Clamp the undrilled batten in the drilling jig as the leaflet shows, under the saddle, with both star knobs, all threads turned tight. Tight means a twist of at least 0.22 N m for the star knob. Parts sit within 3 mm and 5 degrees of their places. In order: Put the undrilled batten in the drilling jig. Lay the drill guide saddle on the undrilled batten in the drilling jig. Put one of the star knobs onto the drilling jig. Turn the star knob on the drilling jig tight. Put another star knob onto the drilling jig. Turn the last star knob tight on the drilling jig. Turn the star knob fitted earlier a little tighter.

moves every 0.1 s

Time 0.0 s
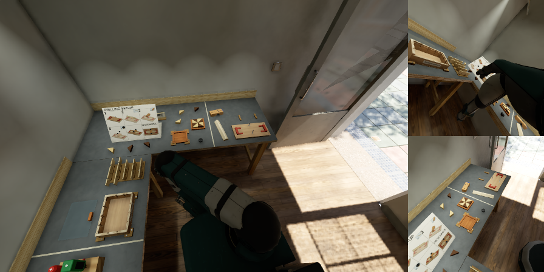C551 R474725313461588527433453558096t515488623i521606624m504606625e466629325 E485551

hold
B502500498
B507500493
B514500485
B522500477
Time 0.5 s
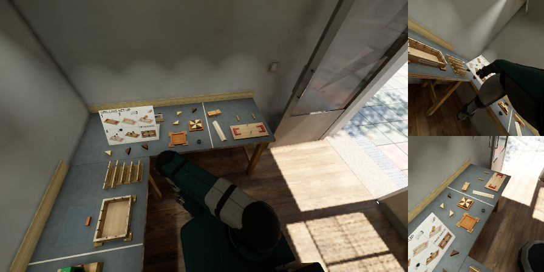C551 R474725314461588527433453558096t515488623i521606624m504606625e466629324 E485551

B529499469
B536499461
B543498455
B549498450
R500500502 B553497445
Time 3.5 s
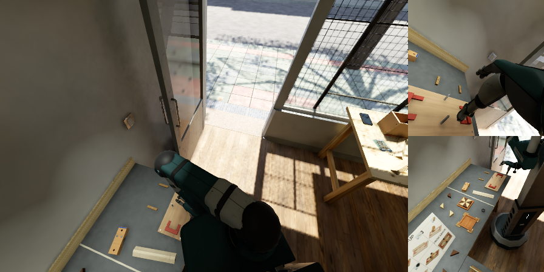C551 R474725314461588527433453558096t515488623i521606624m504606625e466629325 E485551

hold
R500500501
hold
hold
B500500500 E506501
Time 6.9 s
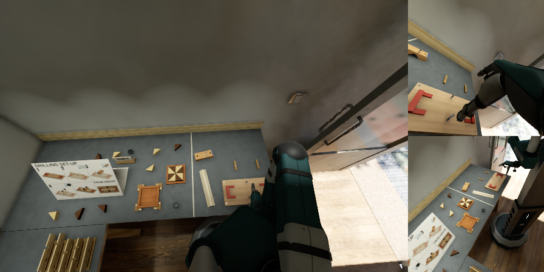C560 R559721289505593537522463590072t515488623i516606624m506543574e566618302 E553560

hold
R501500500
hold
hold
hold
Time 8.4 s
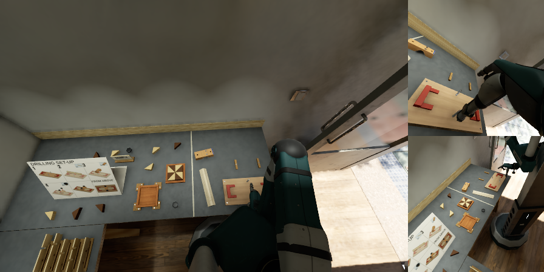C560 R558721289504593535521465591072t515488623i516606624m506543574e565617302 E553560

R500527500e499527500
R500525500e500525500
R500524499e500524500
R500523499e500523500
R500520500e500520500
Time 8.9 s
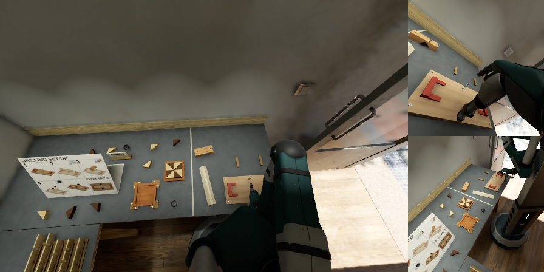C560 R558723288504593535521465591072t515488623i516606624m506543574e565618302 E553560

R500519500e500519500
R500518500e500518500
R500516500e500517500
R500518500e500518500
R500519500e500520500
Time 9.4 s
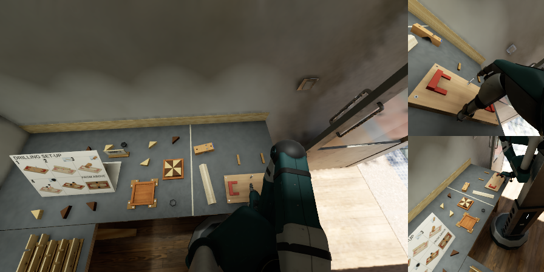C560 R558722289504593535521465591072t515488623i516606624m506543574e565618302 E553560

R500521500e500521500
R500520500e500520500
R500515500e500516500
R500508499e499509501
hold
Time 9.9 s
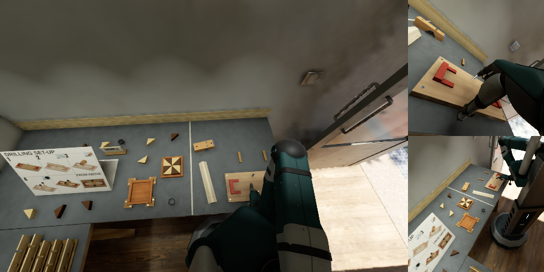C560 R558721288504594535521465591072t515488623i516606624m506543574e565617302 E553560

hold
hold
hold
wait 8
R500500499t500511501i500489501
hold
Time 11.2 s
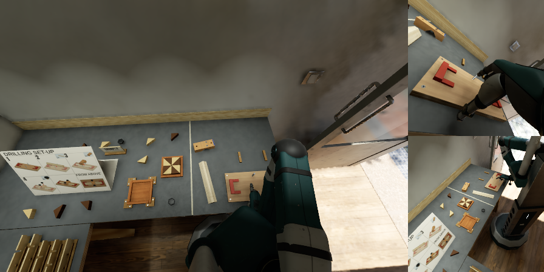C560 R558721288504593535521465591067t515490624i516602625m506543574e565617302 E553560

Rt500513500i500487499
Rt500510496i500487489
Rt500512490i500487485
Rt500511485i500496492
Rt500504492i500498494
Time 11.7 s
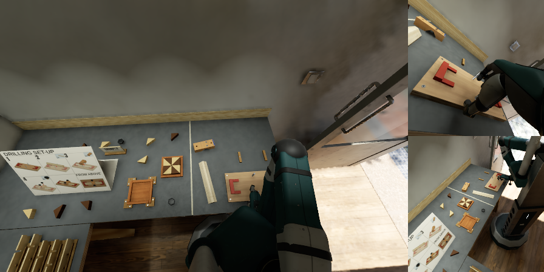C560 R558721288504593535521465591035t516512615i516581612m506543574e565617302 E553560

Rt500501497i500498497
R501499503t499500502i500496498
R506495521498499499500t501496507i499503507
R509490539495498498500t501485511i498517514
R502489539489496499500t499478509i500525512
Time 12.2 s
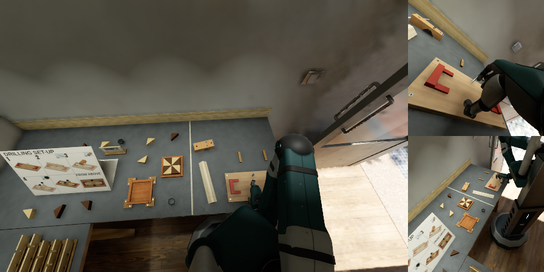C560 R560720294505594533520466592038t516510617i515582615m506543574e565606302 E553560

R491490528483494502500t500482504i501517506
R482492522480492502500t500490500
R476493520479491502500t500496499i501502499
R469496511481489502500
R462499501483488501500
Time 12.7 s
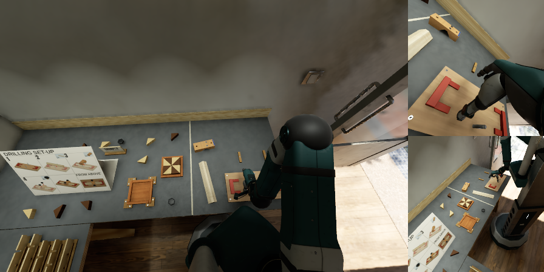C560 R550716307501600500505500600071t515488623i515604624m506543574e553577296 E553560

R460501497486487500500
R460502497488487500500
R461503490489487499500
R462503481490487499500
R465504470489487498500
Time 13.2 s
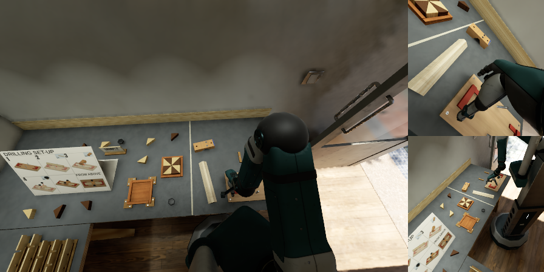C560 R531717302505598479482522596072t515488623i516605623m506543574e536571292 E553560

R470504465489488498500
R479503472492491498500
R487501482496495499500
R493501492498498500500
hold
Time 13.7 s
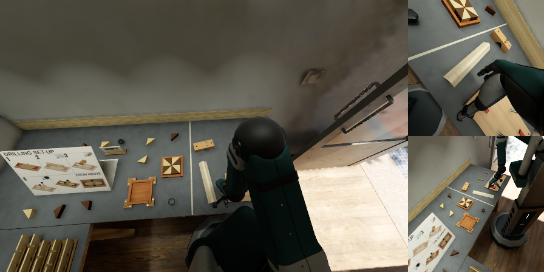C560 R522718290511594468469534589072t515488623i516605623m506543574e526571290 E553560

R499500499
hold
hold
hold
hold
hold
R500500500
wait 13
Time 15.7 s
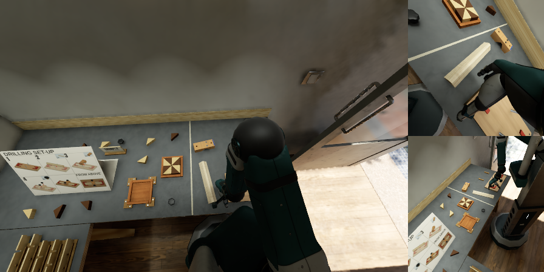C560 R521718289511594468470534589072t515488623i516605623m506543574e525571289 E553560

R500508499
R500517497
R500521496
R500520496500499500500
R496517496500497500500
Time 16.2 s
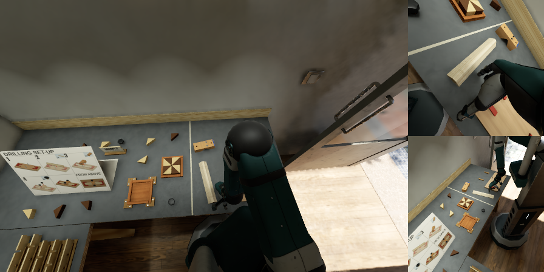C560 R521727288512594468469534589072t515488623i516605623m506543574e524580293 E553560

R491513495500496500500
R485507495500494500500
R481502495500493500500
R479500495500492500500
R478500495500492500500
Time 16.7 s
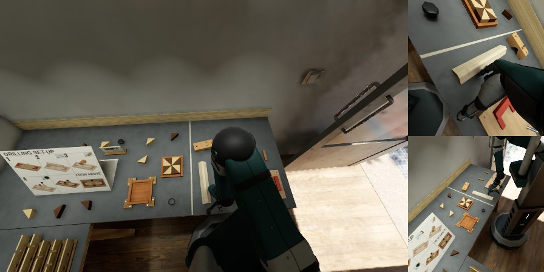C560 R513730286516594470458534584072t515488623i515605623m506543574e515583291 E553560

R477500497500493500500
R477500498500493500500
R478500500500494500500
R478500501500494500500
R478499502500494500500
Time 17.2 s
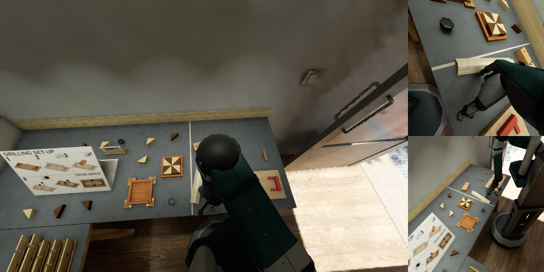C560 R502730286519594472448534578071t515488623i515605623m506543574e506583286 E553560

R478499503500495500500
R478500505500496501500
R480500505500496500500
R485500503500497500500
R491500502
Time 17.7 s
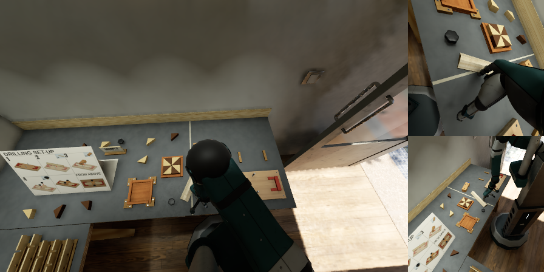C560 R492730288521594473443535574071t515488623i515605623m506543574e501582283 E553560

R496500500
hold
Ri500501500
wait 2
R503492498t500508501i500492502
R505484497t500516501i500482498
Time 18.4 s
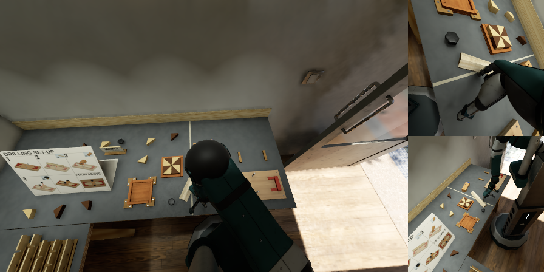C560 R492728288521594473443534575069t515490623i515604624m506543574e501581282 E553560

R505479497t500516497i500483497
R502479499501500500500t500514491i500486489
R498483505503496501500t500512485i500495492
R496489509506492501500t500506490i500497492
R495495513509489502500t500503497i500498498
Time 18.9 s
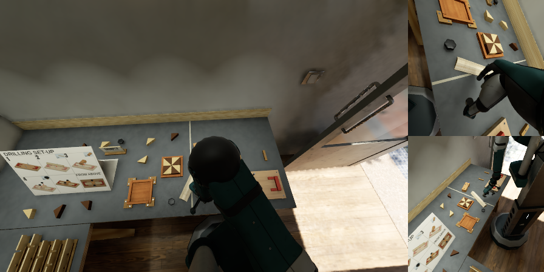C560 R492719289522595479438530573035t515513611i516582614m506543574e504572279 E553560

R493500515511488502500t500505500i500493497m500500498
R493503516512487501500t500502498i500498500m499500500
R493503516512487501500t500504497i500497499m500500499
R493503516513487501500t500505497i500496499m500500497
R492503516513487501500t500505499
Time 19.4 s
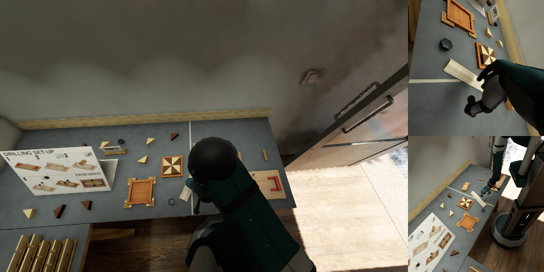C560 R489720298521598502423516562029t515517609i516578612m506544573e503576281 E553560

R493503516513488500500i501497499m500500497
R493503516514488500500t500494500i500505498m500500503
R493504516514488499500m500500504
R493504515513489499500t500494500
R496503510510493499500
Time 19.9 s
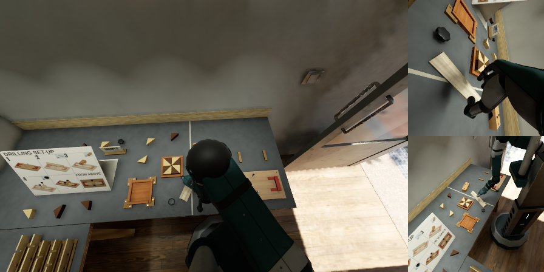C560 R484722308518593533410502544032t515515608i516579609m506543574e501583283 E553560

R497501506506496500500
R499500502503498500500
hold
hold
hold
hold
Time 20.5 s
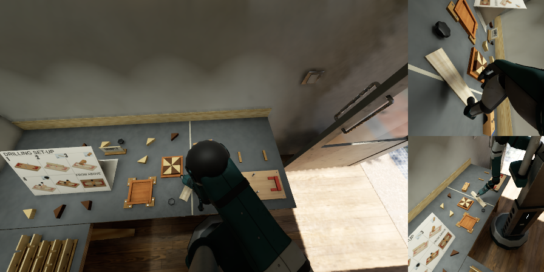C560 R484722310517591539409500541033t515514608i516580609m506544574e501585283 E553560

R492518501501499501500
R486534502502498502500
R488535502502498502500
R494525501
R498517499
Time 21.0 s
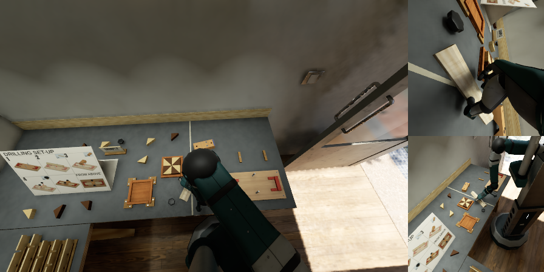C560 R479736311514590541408497539033t515514608i516580609m506544574e497598285 E553560

R500512499
R500508499
R500506500
Rm500500502
R501505499m500500503
Rt500501501
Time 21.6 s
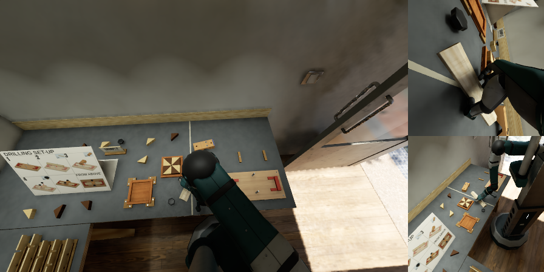C560 R479738311514590541408497539033t515513608i516580609m506544572e496602285 E553560

Rm500500504
Rt501501500i501495498
R502507498m500500503
R502509498m500500502
Ri500495500
Rt501501500i500495500
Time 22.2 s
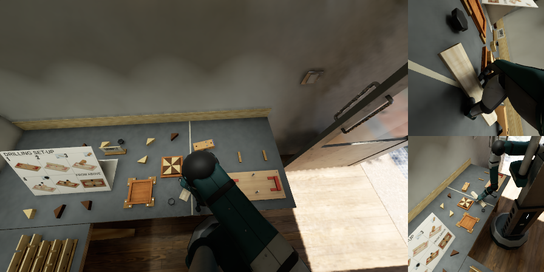C560 R478738311514590541408496539030t514514608i517574608m506544571e496602285 E553560

Ri500495500
Ri500499500
Rt502505500i501497499m500500503
Rm500500502
Rm500500501
R502507499
R502505499m500499500
R502503499
R501502499
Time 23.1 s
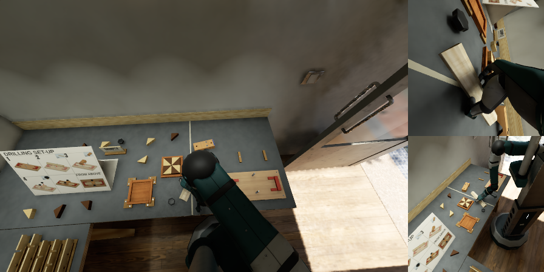C560 R479738311514590541408497539028t514515609i517572608m506544570e496601285 E553560

R501501499
R501500499
R501499499
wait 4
R501499500i500494498
Rt500504499
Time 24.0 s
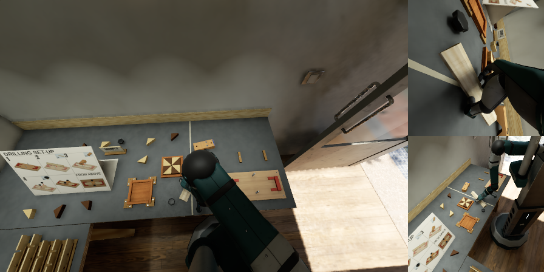C560 R479737310514590541408497538028t515516609i517572608m506544570e497601285 E553560

hold
Rt500506499i501493498m500500499
hold
Rt500507498i501492497m500500498
hold
Rt500508498i502491497
hold
Rt500510498i502490496m500500499
hold
Rt500511497i502489495m500501498
hold
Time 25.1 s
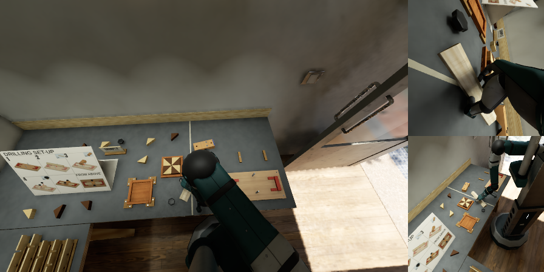C560 R480737310514590541408497539028t515516609i517572608m506544567e497601285 E553560

R500497500t500512497i502488495
R499493500
R499490500t500514496i501487494m500500499
R500487499
R501481500t501515496i502485494m500500498
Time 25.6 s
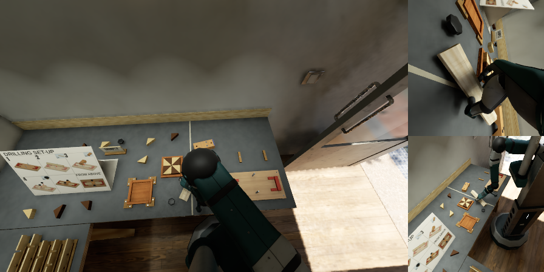C560 R479732310514590541408497539028t514516609i517572608m506545565e497597285 E553560

R500474500
R500465500
R500459500t501517496i503484493
R501467500
R501480500
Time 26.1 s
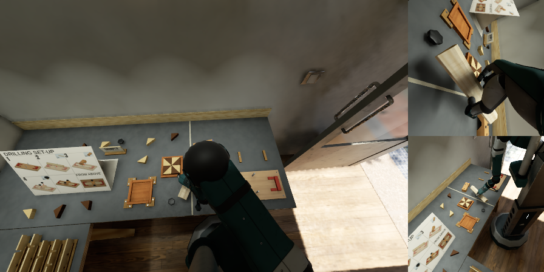C560 R479715310514590541408497539028t514516609i518572608m506545564e500580281 E553560

R500491501
hold
Rt502517495m500501499
R501500500
hold
B494500492
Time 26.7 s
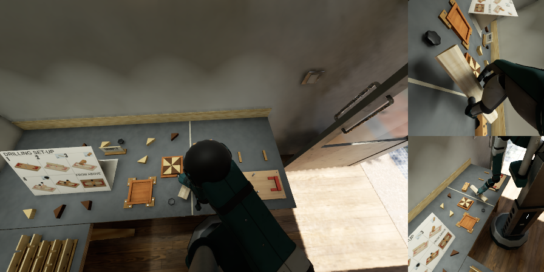C560 R479714310514590541408497539028t513516609i518572608m506546563e501578280 E553560

B485500478
B474501462
R500499499 B464502449
B456502438
B452503431
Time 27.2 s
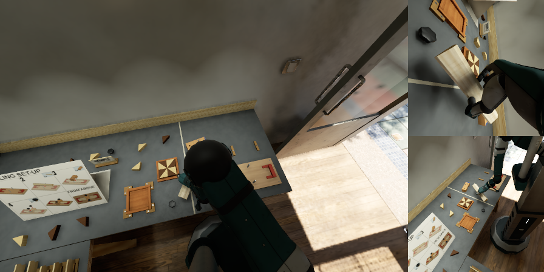C560 R479714310514590541408497539028t513516609i518572608m506546563e501578281 E553560

R500500500 B450503427
B450503429
B452503432
B457503439
B465502451
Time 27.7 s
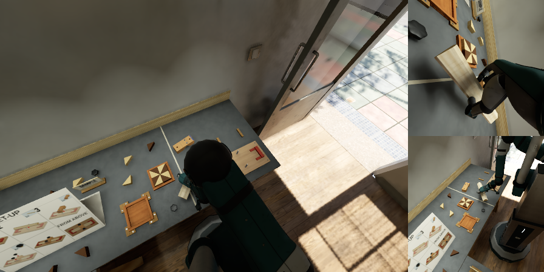C560 R480714311514590541408497539028t513516609i518572608m506546563e501578281 E553560

B475501466
B486501481
R500499500
hold
hold
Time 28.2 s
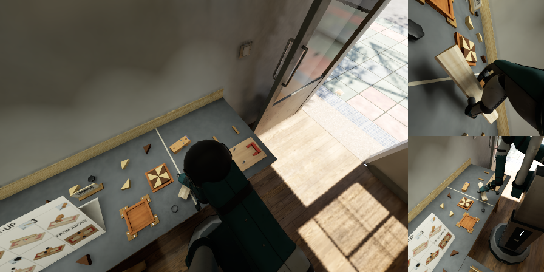C560 R479714310514590541408497539028t513516609i518572608m506546563e501578280 E553560

R500500500t503517495
hold
hold
R519500515500506500500 B500500500
R539500530500513500500
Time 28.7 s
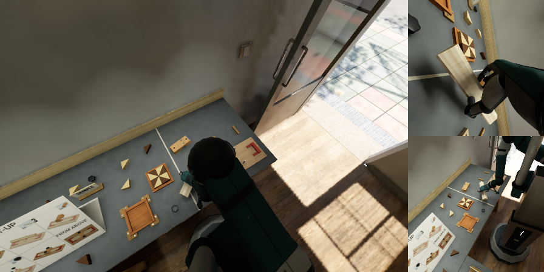C560 R482714313516590541409497542028t515516609i518572608m506546563e503578282 E553560

R549500535499515500500
R551500534500515500500
R552499532500515500500
R554499530500515500500
R556500529500515500500
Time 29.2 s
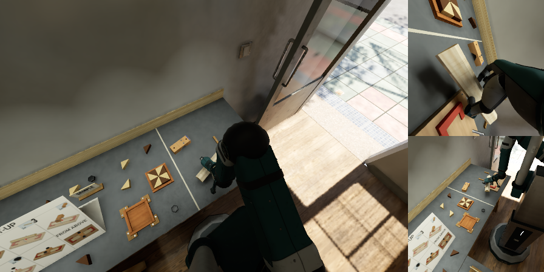C560 R508714330525590534424497565028t515515609i518572608m506546563e521578291 E553560

R557500528500515500500
R557500526499515499500
R557499524500514499500
R559500522500514500500
R557500519500513500500
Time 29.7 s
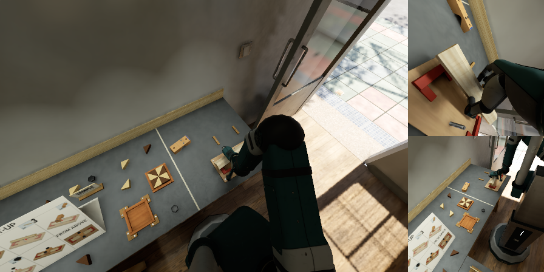C560 R540715344534591524446498584028t515515609i518572608m506546563e540578296 E553560

R543500512500510500500
R527499506500506500500
R513499502
hold
hold
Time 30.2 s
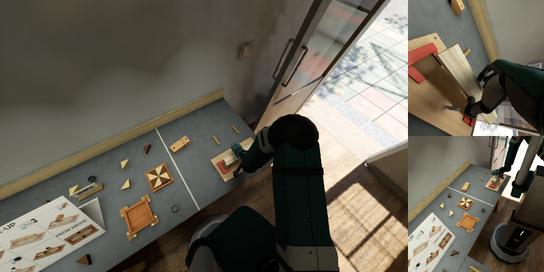C560 R550715346536591522452498588028t515515609i518572608m506546563e548579297 E553560

hold
hold
R500515499499499498500
R500528498498498498500
R500529498498498498500
R500521499
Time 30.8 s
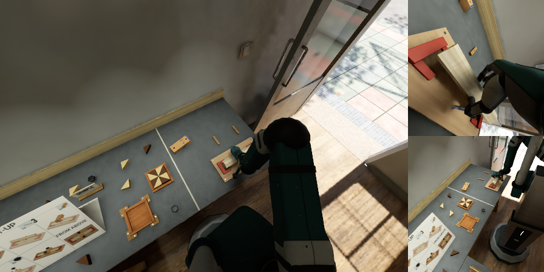C560 R550724346537591521450501587028t515515609i518572608m506546563e548587300 E553560

R500513499
R500508499
hold
hold
hold
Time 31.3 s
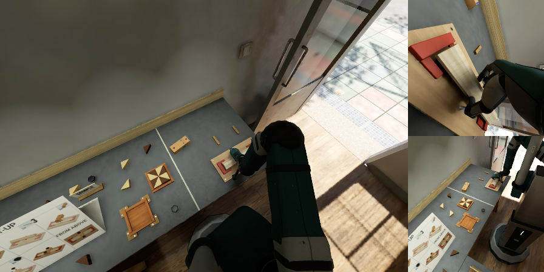C560 R550728346537590521450501587028t515515609i518572608m506546563e548591301 E553560

hold
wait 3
R499502500
R498505501
R498506500
R499506500
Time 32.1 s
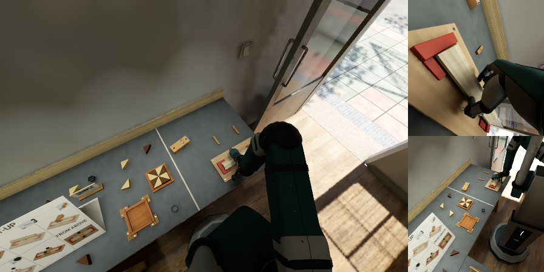C560 R550730345537591521450501586028t515515609i518572608m506546563e548592301 E553560

R500506500
R500506500
R500505499
R500503500
hold
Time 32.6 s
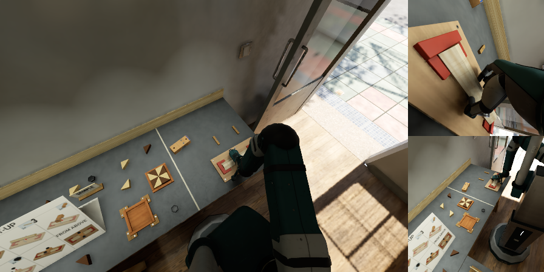C560 R550733346537591521450501586028t515515609i518572608m506546563e548595302 E553560

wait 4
Rt501509498i501492497
Rt500499500i500499500
Rt499498504i500502500
Rt498496508i499505500
Rt498496508
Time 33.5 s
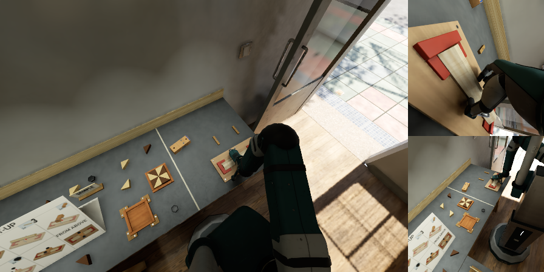C560 R550732346537591521450501586032t514513613i517574608m506546563e548595302 E553560

Rt500499504
R500502499t501498502
hold
Rt502497501
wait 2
Rt500497501
R499500499t500497500
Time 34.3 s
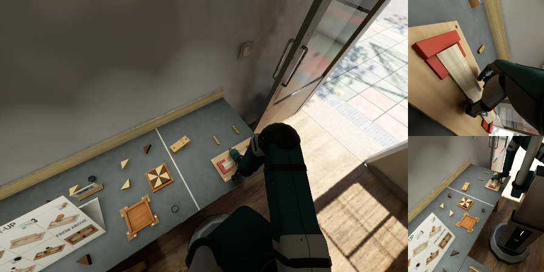C560 R550732346537591520450501586033t513513617i517576608m506546563e548595302 E553560

R499496499
R499489500t502498499
R499482499t502501496i499505504m500499505
R499475500t502503494m500498507
R500467500t501502495m500498507
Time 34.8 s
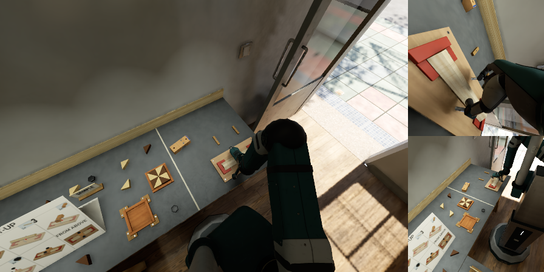C560 R550723346537591521450501586035t515513612i516581612m506544569e548588300 E553560

R500467500m500500506
R501475500m500500504
R501487500m500500503
hold
R500499500
hold
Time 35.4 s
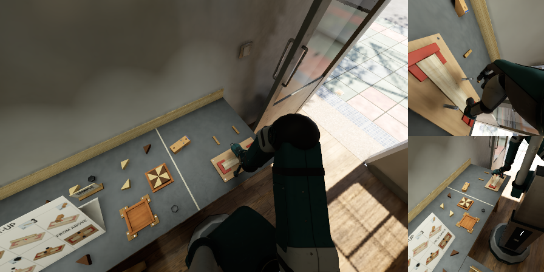C560 R550714346537591521450501586035t515513611i516581612m506543574e548577296 E553560

hold
Rt500499501i499501501
Rt501495506i499506507
Rt503488512i499515512
Rt497481511i500520510
Rt498481506i501515504
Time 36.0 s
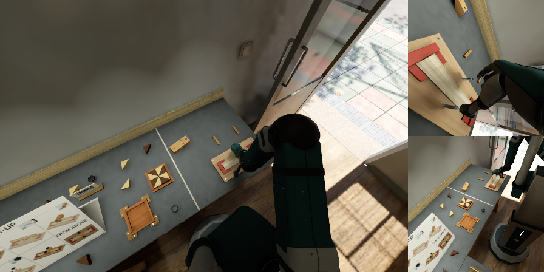C560 R550714346537591521450501586062t515496624i514602625m506543574e548577296 E553560

Rt501488501
Rt501495499i501502499
hold
hold
Ri500501500
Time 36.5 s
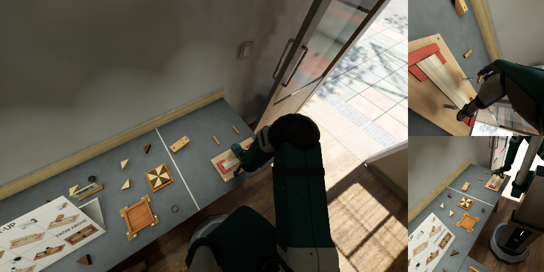C560 R550714346537591521450501586072t515488623i516606623m506543574e548577296 E553560

R499500501500500501500t500506501i500495502
R482499510500499502500t500516501i500482502
R461499522499497505500t500515501i500484501
R447499527497496505500t500504500i500495500
R443498526497496505500t500511500i500492500m500500499
